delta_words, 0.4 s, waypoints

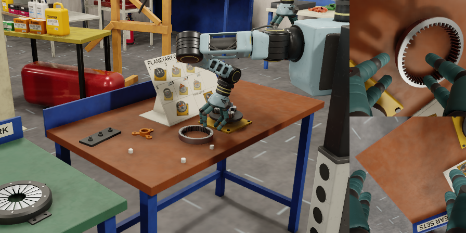R 498 359 1947, 0 100 0, -96 0 -27, 112, tips 19 -66 131, 19 66 131, -19 66 131, -19 -66 131. L 154 671 1618, -31 95 -9, -91 -32 -26, 48, tips 19 32 131, 19 -33 131, -19 -32 131, -19 32 131. Base. Camera 723, 0 37 93, 100 -1 0

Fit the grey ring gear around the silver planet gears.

R right 0 tipaway 0 L right 1 down 4 away 1 close 3t499497500i500503500m500502500r500498500 B500500500
